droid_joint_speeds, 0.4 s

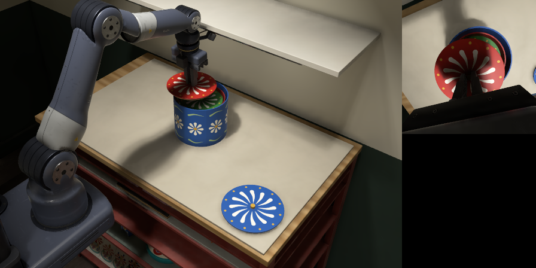R joints 1 40 64 0 71 1, 611 -7 208, 9 0 -100, -3 -100 0, 12. Torso joints 540. Base. Camera -368 -825 1038, 60 48 -64, 62 -78 0

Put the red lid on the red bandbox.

[0.12, 0.12, -0.04, 0.01, -0.10, -0.04, 0.94, 0.000, 0.000, 0.000, 0.000]
